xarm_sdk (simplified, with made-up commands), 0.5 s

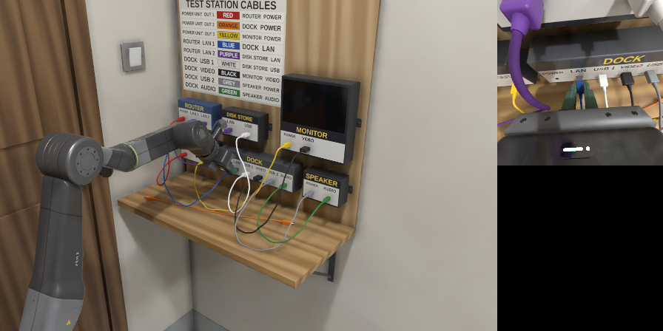R 738 55 909, 72 0 -69, 1 -100 1, 14. Base. Camera -201 -777 1426, 72 58 -37, 63 -78 0
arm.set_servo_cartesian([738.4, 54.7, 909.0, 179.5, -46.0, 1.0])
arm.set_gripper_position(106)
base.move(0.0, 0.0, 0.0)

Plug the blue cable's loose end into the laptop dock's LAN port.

arm.set_servo_cartesian([751.7, 55.5, 909.1, 180.2, -45.9, 0.6])
arm.set_gripper_position(0)
